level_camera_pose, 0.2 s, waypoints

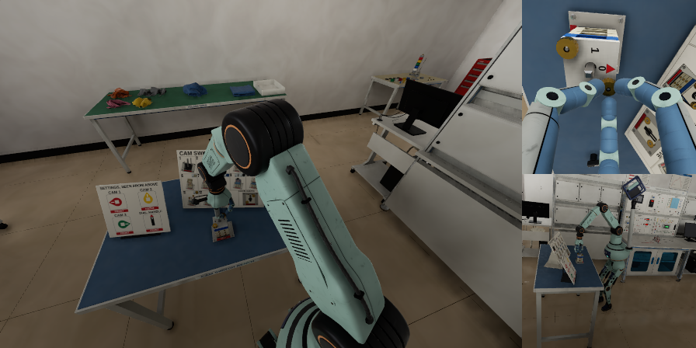R -164 634 443, 0 100 0, 17 0 99, 13, tips 0 -14 147, 13 8 147, -13 7 147. Base. Camera 748, 0 68 74, 100 0 0
R459658361500600500517500599013t500500500i500500500m500500500 B500500500

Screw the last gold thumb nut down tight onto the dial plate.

R459659361500600500466500594013
